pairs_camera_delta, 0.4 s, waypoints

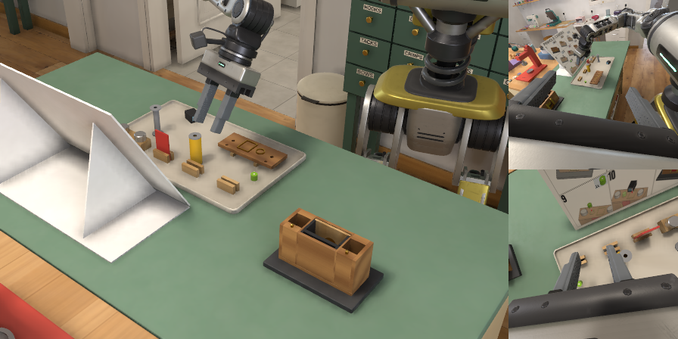R -84 -89 1188, -39 90 20, -66 -43 62, 41. L 433 -270 1043, -94 7 33, 32 -18 93, 110. Base. Camera 734, 0 -82 -57

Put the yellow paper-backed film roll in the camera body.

R: position x=-32 y=-10 z=+48 rotation rx=+0.4 ry=+1.6 rz=+1.0 | L: position x=+0 y=+0 z=+0 | base forward=-1 left=+0 turn_left=+0.0
